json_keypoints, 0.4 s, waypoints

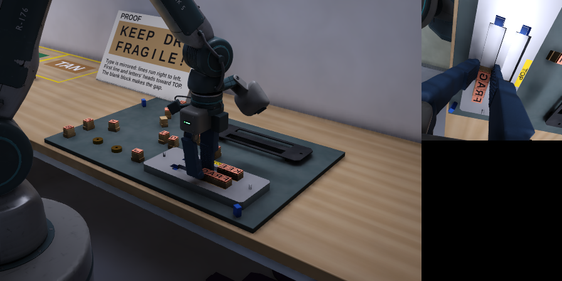R 432 -113 46, 0 1 -100, 100 4 0, 23. Base. Camera -260 -699 523, 70 58 -41, 64 -77 1
{"arm": {"points": [432.7, -113.7, 165.7, 411.0, -113.7, 45.8, 453.9, -112.1, 45.7]}, "base": [0.0, 0.0, 0.000]}

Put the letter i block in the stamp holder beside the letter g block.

{"arm": {"points": [433.3, -113.7, 164.3, 405.5, -114.1, 44.4, 460.2, -111.9, 44.2]}}
